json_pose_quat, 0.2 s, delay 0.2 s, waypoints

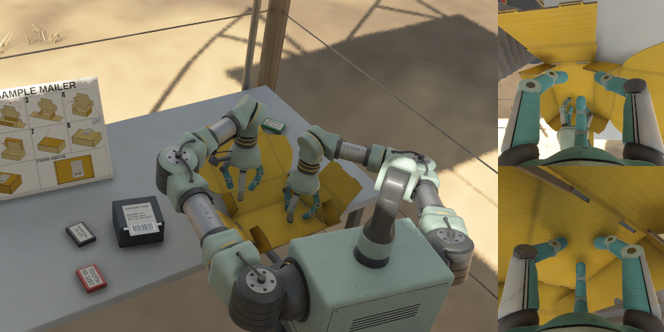R 539 -139 20, -11 12 -99, -97 -21 8, 47, tips 0 -32 146, 27 15 147, -27 15 147. L 550 40 139, -6 -1 -100, 79 61 -6, 47, tips 0 32 147, 27 -16 147, -27 -15 146. Base. Camera -678 631 1291, 71 -35 -62, -35 -93 12
{"right": {"position": [0.539, -0.139, 0.020], "rotation": [0.011, -0.774, 0.628, 0.079], "gripper": 0.047, "thumb": [0.000, -0.032, 0.146], "index": [0.027, 0.015, 0.147], "middle": [-0.027, 0.015, 0.147]}, "left": {"position": [0.550, 0.040, 0.139], "rotation": [0.026, -0.440, -0.897, 0.019], "gripper": 0.047, "thumb": [0.000, 0.032, 0.147], "index": [0.027, -0.016, 0.147], "middle": [-0.027, -0.015, 0.146]}, "base": [0.000, 0.000, 0.000]}

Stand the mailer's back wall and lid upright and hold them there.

{"right": {"position": [0.538, -0.141, 0.008], "rotation": [0.015, -0.775, 0.626, 0.086], "gripper": 0.062, "thumb": [0.000, -0.034, 0.148], "index": [0.047, 0.016, 0.150], "middle": [-0.028, 0.016, 0.146]}, "left": {"position": [0.581, 0.047, 0.115], "rotation": [0.025, -0.441, -0.897, 0.021], "middle": [-0.028, -0.016, 0.147]}}
